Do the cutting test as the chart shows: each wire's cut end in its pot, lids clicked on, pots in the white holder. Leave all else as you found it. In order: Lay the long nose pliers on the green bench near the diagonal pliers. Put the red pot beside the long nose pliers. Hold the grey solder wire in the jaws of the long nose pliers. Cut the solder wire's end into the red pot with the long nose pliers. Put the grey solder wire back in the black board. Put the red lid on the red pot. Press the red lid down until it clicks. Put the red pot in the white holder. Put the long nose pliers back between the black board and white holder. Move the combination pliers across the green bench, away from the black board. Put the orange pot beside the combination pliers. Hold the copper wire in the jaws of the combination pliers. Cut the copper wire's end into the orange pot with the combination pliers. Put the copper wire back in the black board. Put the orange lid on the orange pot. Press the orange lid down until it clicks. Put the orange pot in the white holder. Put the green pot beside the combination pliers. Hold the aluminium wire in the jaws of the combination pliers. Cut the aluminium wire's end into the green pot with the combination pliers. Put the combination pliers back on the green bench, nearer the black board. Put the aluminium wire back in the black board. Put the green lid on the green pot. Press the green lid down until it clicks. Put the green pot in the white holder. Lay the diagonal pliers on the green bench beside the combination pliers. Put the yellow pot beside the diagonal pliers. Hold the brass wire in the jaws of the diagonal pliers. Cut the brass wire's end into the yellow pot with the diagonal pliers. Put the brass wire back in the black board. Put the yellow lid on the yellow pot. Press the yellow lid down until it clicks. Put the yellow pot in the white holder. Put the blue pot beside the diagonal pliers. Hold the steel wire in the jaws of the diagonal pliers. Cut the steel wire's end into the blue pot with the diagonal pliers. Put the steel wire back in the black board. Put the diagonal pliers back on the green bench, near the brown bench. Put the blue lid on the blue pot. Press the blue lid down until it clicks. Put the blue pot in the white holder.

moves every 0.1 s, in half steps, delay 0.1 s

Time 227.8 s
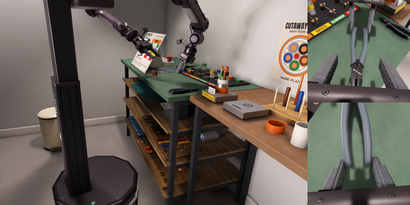C521 R538571561463590522551500586044e526471493 L505552582575552459451500413070e394481644

L499514498490472479500
L500514500493472480500
L500514500495470478500
L500516500495470478500
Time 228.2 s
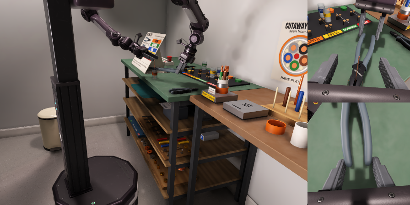C521 R538571561463590522552500586044e526471492 L504555582589537472470500405070e389490637

L500514500496470477500
L500514500496470477500
L498514501499470477500
L497514503500470479500
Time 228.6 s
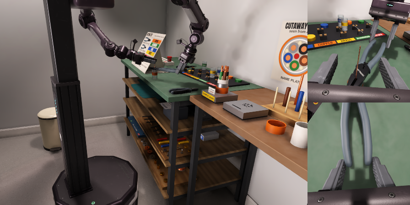C521 R538571561463590522552500586044e526471492 L505559582598520492492500400070e388501625

L497512503500472479500
L497510503502472477500
L496506501503476482500
hold
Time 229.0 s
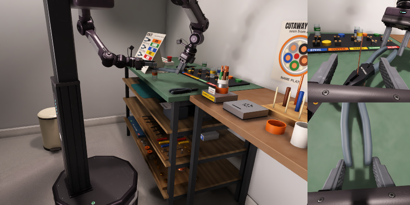C521 R538571561463590522552500586044e526471492 L504562583599503513513500401070e390511608

hold
hold
hold
hold
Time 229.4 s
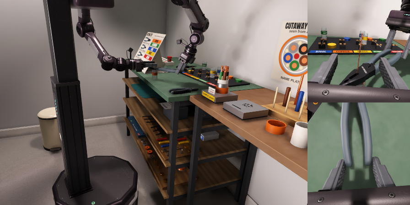C521 R538571561463590522552500586044e526471493 L504562583598500519519500402070e391513603

L499498498501500502460
L499498498503500500460
L497498500503500500460
Le510500505
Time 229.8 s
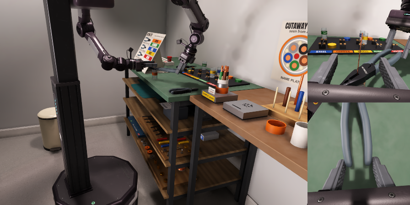C521 R538571561463590522552500586044e526471493 L504562583598500519519501402070e391513604

hold
L498500501500500500460
L499500498499500498472
hold
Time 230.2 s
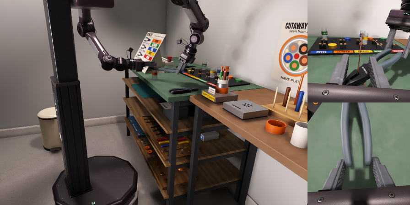C521 R538571561463590522552500586044e526471493 L504562583598500519519502402030e392513604

L497498500500500500500
hold
hold
hold
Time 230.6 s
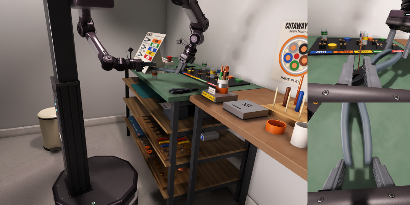C521 R538571561463590522552500586044e526471493 L504562583598500519519501402012e392513604

L499500498500500500497
hold
L497498500500500500497
L497498500
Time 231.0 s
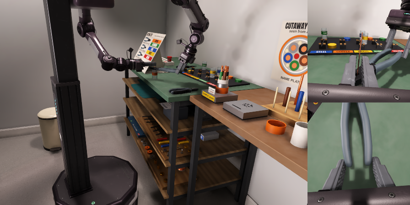C521 R538571561463590522552500586044e526471493 L504563583598500519519501402008e392513604

L497498500500500500497
hold
hold
R484482487 L485482486
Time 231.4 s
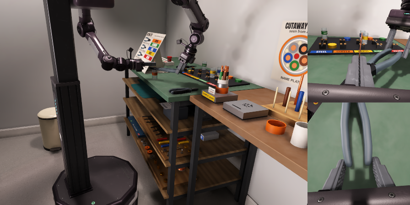C521 R538571561463590522552500586044e526471493 L504563583598500519519501402000e392513604

R469468474 L469468474
R456474458 L456474458
R448492452 L448494452
R452518457 L452518457
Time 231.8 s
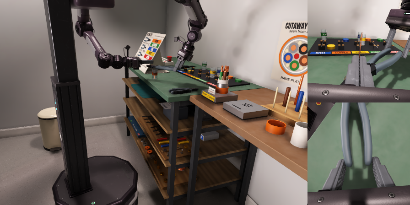C521 R533567556464591522551500586044e527470482 L499559578598501519519501402000e388512605

R464540468 L464540468
R480560483 L481558484
R493566495 L495566497
R498560501 L500560503
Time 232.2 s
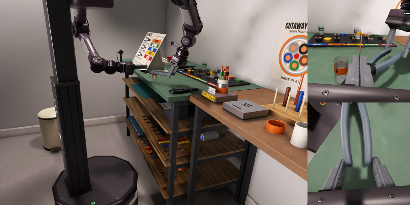C521 R525575549463590522552500586045e525474475 L491567571598500519519501402000e386515596

R498546501 L498548501
R496524498 L497526500
hold
R496500498 L497498500
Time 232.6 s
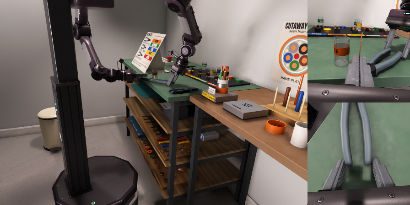C521 R525586549463590522552500586044e523479480 L491577571598500519519501402000e390517587

Le510500505
hold
hold
hold
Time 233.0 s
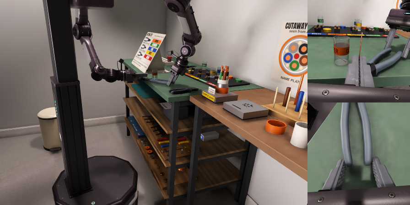C521 R525586549463590522552500586044e523479480 L491577571598500519519501402000e391517587

hold
hold
L498498501
hold
hold
R497500500500500500531
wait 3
L498500501
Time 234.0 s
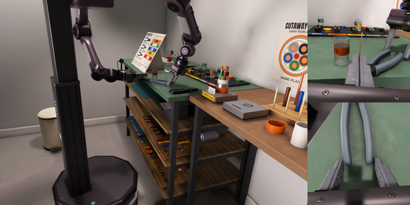C521 R525586549463590522552500585059e523479480 L491577571598500519519501402000e391517587

hold
hold
hold
L490470503
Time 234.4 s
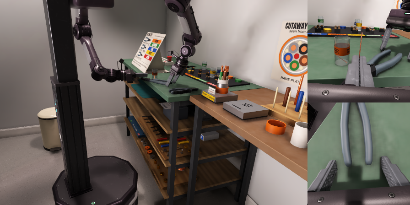C521 R525586549463590522552500586075e523479480 L491577571598500519519501402000e391517587

R496496498 L479442510
R499478496 L469432519
R505456496 L464436520
R509436495 L476460512
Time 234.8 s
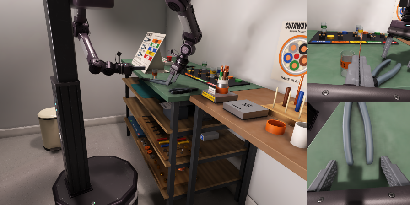C521 R526583548463590522552500586075e523478479 L487566574598501519519501402000e385514598

R509426495 L491486502
R510428494 L499496498
R508438493
R503462497
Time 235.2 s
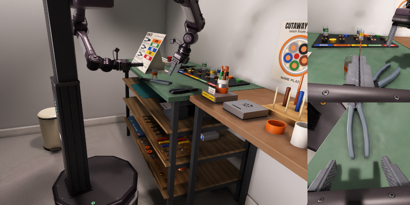C521 R528568547464590522552500585075e526471472 L485562575598500519519501402000e381512602

hold
R497498500
hold
hold
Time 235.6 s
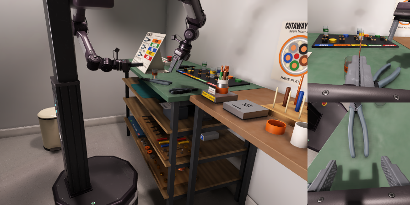C521 R528565547463590522552500586075e526469471 L485562575598500519519501402000e381512602

hold
hold
R496500501
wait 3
R482492473e499488474
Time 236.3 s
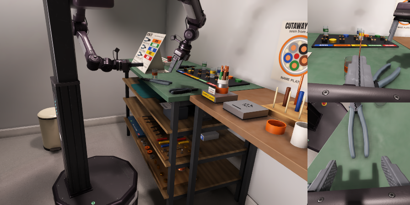C521 R528565547463590522552500586075e526469471 L485562575598500519519501402000e381512602

R465488443
R452486423
R444486414
R444484411
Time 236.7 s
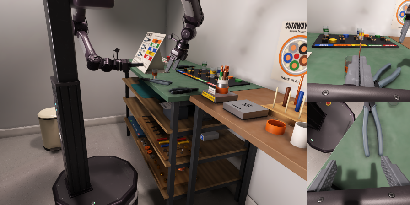C521 R522563537463590522552500586075e524466459 L485562575598500519519501402000e381511602

R444484411 L498500501
R444486414
R444486414
R444484414
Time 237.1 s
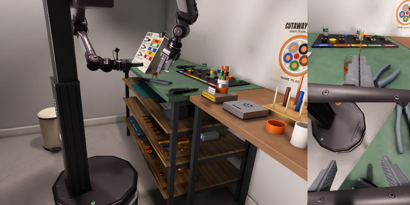C521 R510560517464590522552500585075e516460440 L485562575598500519519501402000e381511602

R444484416
R451486428
R463490445
R478494469
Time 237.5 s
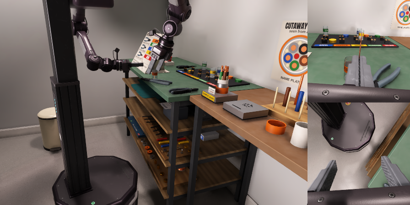C521 R499557499464590522552500585075e505451426 L485562575598500519519501402000e381511602

hold
R498500501
hold
hold
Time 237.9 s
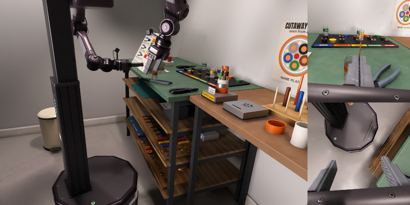C521 R497556494463590522552500586075e502448423 L485562575598500519519501402000e382511602

hold
B500500497
B502500490
B503501479
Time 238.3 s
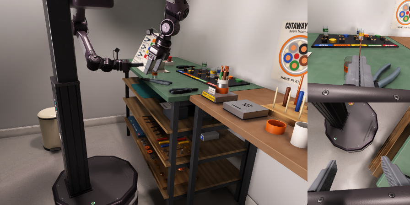C521 R496556494463590522552500585075e502448423 L485562575598500518518501402000e382511602

B505501468
B507501457
B508501448
B509502441
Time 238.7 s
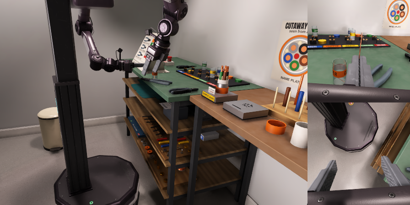C521 R495556488466590526560500580075e494448417 L491562569600500509509501400000e391511606

B510502435
B511501429
B511501425
B512502423
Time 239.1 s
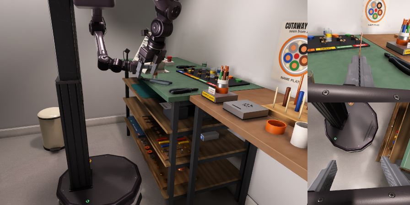C521 R490556475471590532574500567075e475448406 L502562556599500489489501401000e411511612

B512502423
B512501424
B511501427
B510502432
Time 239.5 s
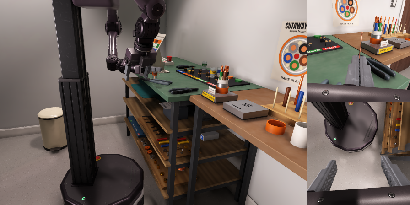C521 R481556462480590538588500547075e450448397 L512562537594500466466501406000e437511613

B509502438
B508501445
B507501454
B506501464
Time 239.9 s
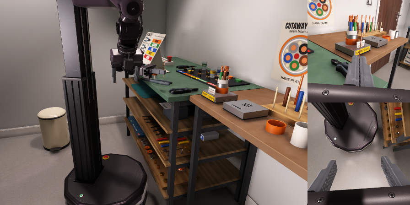C521 R471556452487590541596500529075e428448395 L516562520586500448448501414000e457511609

B504501474
B502500484
hold
hold
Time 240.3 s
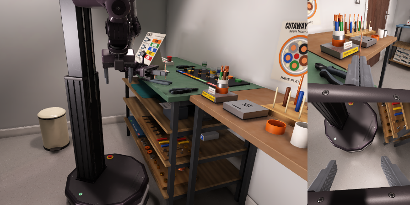C521 R467556449491590542598500521075e418448396 L517562512581500441441501419000e466511606

hold
hold
hold
R501500502494516500500 L512502524508492512500
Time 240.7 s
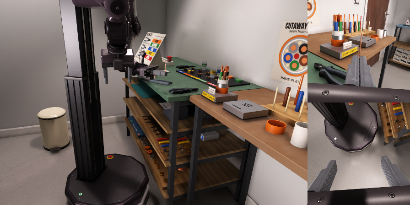C521 R466556449491590542598500521075e418448396 L517562512581500441441501419000e466511606

R501500502492532499500 L525504547514482522500
R498498501489536499500 L532502565517478525500
R500498500489536499500 L536502572515480527500
R503500500490536501500 L540502577514480528500
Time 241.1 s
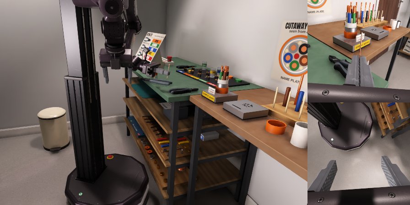C521 R467557448499593538600501502075e415446396 L522563521586516451450501413000e467508614

R503500500490536501500 L542502580514478528500e521466548
R502500499490536501500 L542502580512478529500e524464546
R500500500490536503500 L541502578509480529500e522460544
R499500498490536503500 L537502579509480529500e521458543
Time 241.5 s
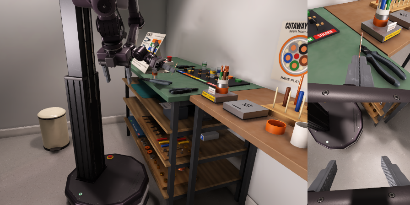C521 R467557448508595530597500474075e412444397 L531564538586539468464501407000e471500625

R499500498490536503500 L537502579509478529500e524454540
R499500498491536505500 L537502579508480530500
R499500498491536505500 L537502576506480532500
R499500498491536505500 L537500576506480532500
